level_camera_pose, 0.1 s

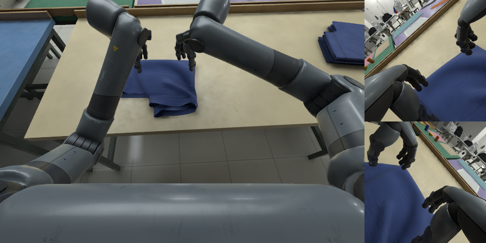R 15 409 476, 3 100 -9, -46 10 88, 64, tips 17 7 124, 27 87 125, 6 87 125, -16 87 121. L -156 410 473, 1 100 -10, -2 -10 -100, 64, tips 16 -7 124, 27 -87 125, 6 -87 125, -16 -88 121. Base. Head 0 62. Camera 511, 0 88 47, 100 0 0
R504602369503600491454510588064t500500500i500500500m500500500r500500500 L461602368501600490498490400064t500500500i500500500m500500500r500500500 B500500500 E500500

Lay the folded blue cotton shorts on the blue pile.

R503604378504600492453509588064m500499500r500499500 L459605377501600491502491400064i500501500m500501500r500501500
